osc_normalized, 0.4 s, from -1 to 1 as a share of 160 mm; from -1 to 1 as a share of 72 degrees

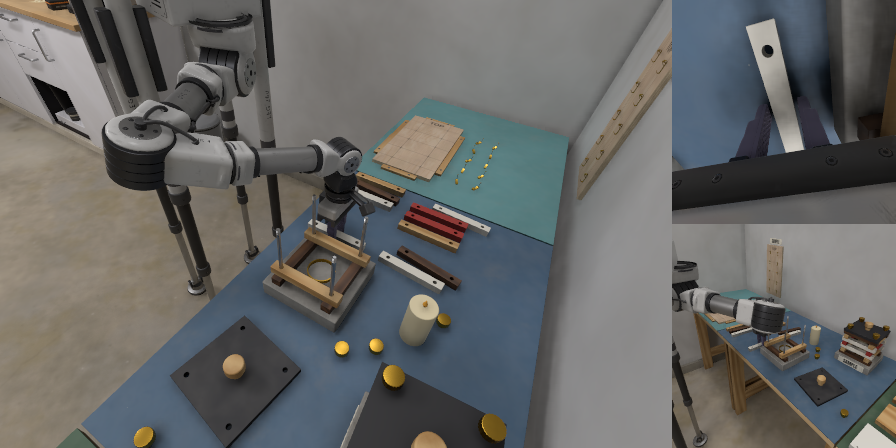R 560 72 17, 0 0 -100, 31 -95 0, 31. Base. Camera 985 -347 613, -52 51 -69, 66 75 6

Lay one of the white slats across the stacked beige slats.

[0.000, 0.000, -0.002, 0.000, 0.000, 0.000, 0.77, 0.000, 0.000, 0.000]
